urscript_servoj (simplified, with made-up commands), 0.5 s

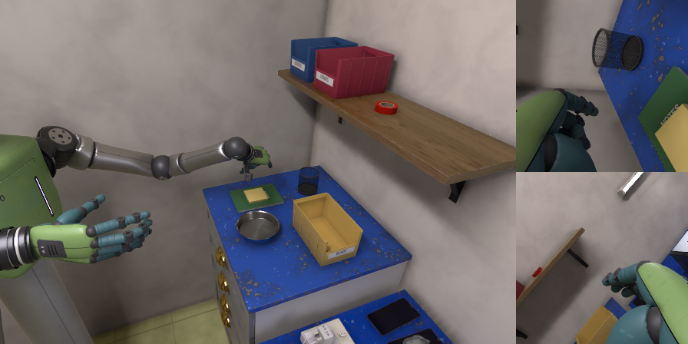R joints 43 25 -3 141 46 -84 104, 466 -115 435, 36 93 -11, 93 -36 1, 96, tips 15 -12 123, 21 106 124, 4 106 125, -13 107 122, -28 104 102. L joints 50 36 -23 79 -4 -98 12, 627 510 148, -26 53 -81, -89 -46 -2, 72, tips 15 12 123, 15 -105 124, 6 -44 74, -10 -40 66, -22 -39 59. Camera 773 -518 800, -11 83 -54, 99 14 1
right: servoj([0.7537, 0.4437, -0.0554, 2.4552, 0.8019, -1.4598, 1.8180])
right: rq_move(0)
right: set_thumb([0.015, -0.012, 0.123])
right: set_index([0.021, 0.106, 0.124])
right: set_middle([0.004, 0.106, 0.125])
right: set_ring([-0.013, 0.107, 0.122])
right: set_little([-0.028, 0.104, 0.102])
left: servoj([0.8691, 0.6227, -0.3952, 1.3846, -0.0644, -1.7144, 0.2173])
left: rq_move(65)
left: set_thumb([0.015, 0.012, 0.123])
left: set_index([0.015, -0.105, 0.124])
left: set_middle([0.006, -0.044, 0.074])
left: set_ring([-0.010, -0.040, 0.066])
left: set_little([-0.022, -0.039, 0.059])

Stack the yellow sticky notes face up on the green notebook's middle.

halt
